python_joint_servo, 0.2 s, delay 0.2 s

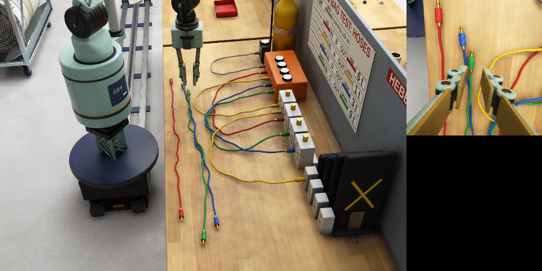R joints -3 23 135 -4 23 -113, 536 18 885, -1 -3 -100, 87 49 -2, 28. Torso joints 34. Base. Camera 1419 -1261 1895, -41 64 -65, 86 51 -4
arm.servo_j([-0.054, 0.399, 2.362, -0.071, 0.393, -1.968])
arm.gripper.move(0.028)
torso.move(0.034)
base.move(0.000, 0.000, 0.000)

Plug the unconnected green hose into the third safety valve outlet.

arm.servo_j([-0.072, 0.399, 2.370, -0.067, 0.416, -2.053])
